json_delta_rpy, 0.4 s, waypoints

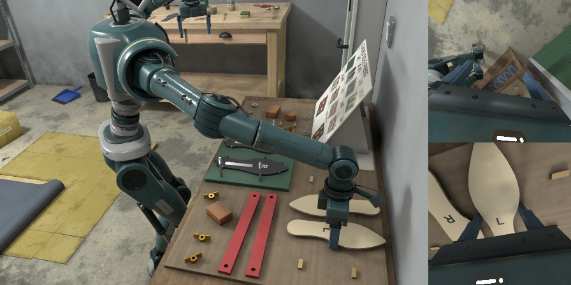R 365 -694 27, 0 0 -100, -60 -80 0, 79. L 347 322 286, 0 1 -100, 99 -12 -1, 110. Base. Camera -94 -1243 730, 25 81 -53, 94 -34 -8

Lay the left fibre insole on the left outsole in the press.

{"right": {"position": {"x": -0.4, "y": 0.5, "z": 4.0}, "grip": 0.67}, "left": {"position": {"x": 0.2, "y": -0.2, "z": -0.1}}, "base": {"forward": -0.2, "left": 0.0, "turn_left": 0.0}}
